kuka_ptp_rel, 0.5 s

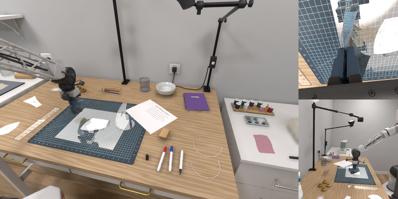R joints -53 -28 56 98 0 53 6, 365 462 111, 0 0 -100, 73 -68 0, 2. Camera 384 -425 624, 41 73 -55, 86 -51 -3

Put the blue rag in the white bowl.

PTP_REL {A1 8.67, A2 6.75, A3 -2.16, A4 -6.70, A5 0.00, A6 2.10, A7 -8.67}
GRIP(4.2)
